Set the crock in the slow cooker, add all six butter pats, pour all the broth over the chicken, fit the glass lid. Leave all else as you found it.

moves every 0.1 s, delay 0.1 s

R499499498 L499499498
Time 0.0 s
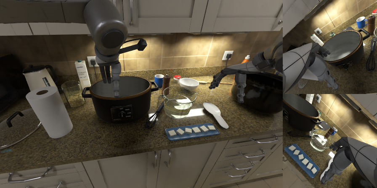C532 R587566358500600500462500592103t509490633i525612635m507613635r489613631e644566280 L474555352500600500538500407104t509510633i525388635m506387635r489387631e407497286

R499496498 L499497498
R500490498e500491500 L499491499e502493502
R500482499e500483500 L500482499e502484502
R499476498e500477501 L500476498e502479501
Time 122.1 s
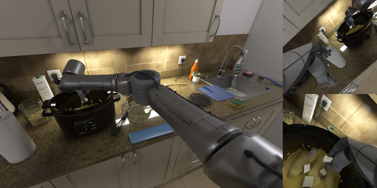C532 R413607400503600492467509594010t515532635i516570635m507547579r489543570e502555341 L360566304500600500520500402089t510501634i525397635m507396635r489396631e356519190

R499534500500500500500
R501522499e490512493
R502512499
R502504499t499497500i500502500
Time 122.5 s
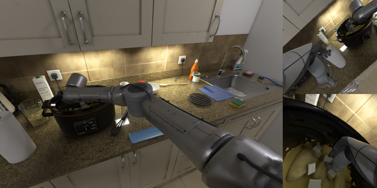C532 R412621400503600491467510594010t515532635i516570635m507547579r489543570e499562338 L360566304500600500519500402089t510501634i525397635m507396635r489396631e356519190

R502502499t499491500i500508500m499500501r500500501
Rt498487499i500512500
Ri500510500
Rt499494500i500506500
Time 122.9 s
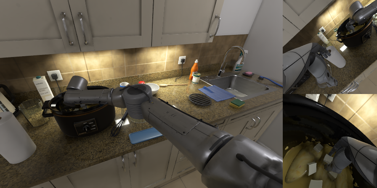C532 R412622400503600491467509594025t514522634i516580635m506547580r489543571e499562338 L360567304500600500520500402089t510501634i525397635m507396635r489396631e356519190

hold
hold
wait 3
R503500498
hold
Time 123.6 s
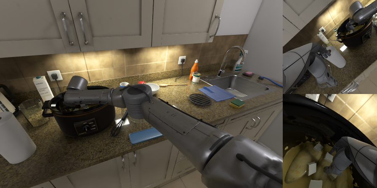C532 R412622400503600491467509594031t513518634i516584635m506547580r489543571e499562338 L360567304500600500519500402089t510501634i525397635m507396635r489396631e356519190

R502500499
R502488498
R506431493
R510381488e514433509
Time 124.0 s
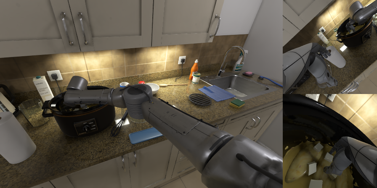C532 R412618400503600491467510594031t513518634i516584635m506547580r489543571e502556340 L360567304500600500519500402089t510501634i525397635m507396635r489396631e356519190

R510408489
R506464493
hold
hold
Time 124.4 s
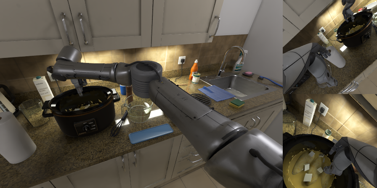C531 R414587397503600492467509594031t513518634i516584635m506547580r489543571e504542343 L360566304500600500520500402089t510501634i525397635m507396635r489396631e355519191

hold
hold
hold
hold
